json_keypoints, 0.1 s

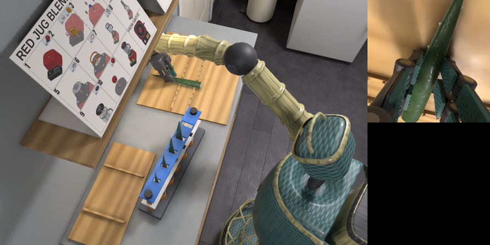R 843 -204 898, -34 -13 -93, 36 -93 0, 26. Base. Camera 145 605 2223, 31 -41 -86, -80 -60 0
{"arm": {"points": [884.1, -188.4, 1009.8, 835.0, -182.8, 898.0, 851.9, -226.0, 898.1]}, "base": [0.0, 0.0, 0.000]}

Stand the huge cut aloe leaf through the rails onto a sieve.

{"arm": {"points": [869.5, -195.5, 1029.2, 831.2, -185.2, 913.6, 847.7, -228.0, 913.4]}, "base": [0.1, 0.0, 0.000]}
